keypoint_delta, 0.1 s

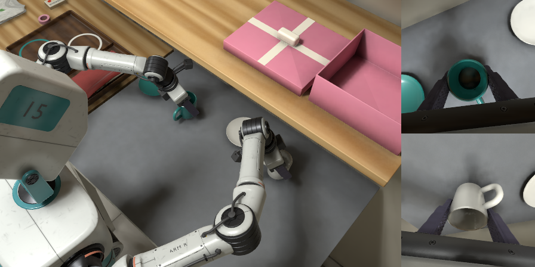R 241 1093 631, 42 90 12, -26 0 97, 71. L -52 1095 872, 33 92 21, 54 0 -84, 70. Camera 1140, -1 82 57, 100 1 0

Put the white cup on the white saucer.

R500477500497500509502500490 L499476500495500508506501491
